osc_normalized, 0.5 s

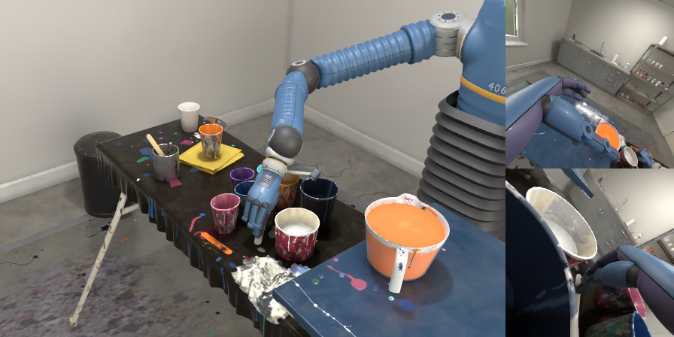R 988 -102 19, 22 1 -98, 88 43 20, 0, tips 14 31 144, 17 51 142, 5 34 82, -8 31 71. L 686 412 513, 57 -72 -40, -77 -63 5, 116, tips 15 27 139, 23 -111 142, 6 -111 142, -11 -111 137. Camera 1629 625 809, -55 -65 -53, -78 63 3

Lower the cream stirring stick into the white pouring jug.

[0.106, 0.104, 0.074, 0.045, 0.029, 0.006, 0.99, -0.001, 0.006, 0.000, 0.006, 0.000, 0.000, 0.000, 0.000, 0.000, 0.000, 0.000, 0.000, 0.003, 0.001, -0.001, 0.000, 0.000, 0.000, -1.00, 0.000, 0.000, 0.000, 0.000, 0.000, 0.000, 0.000, 0.000, 0.000, 0.000, 0.000, 0.000]
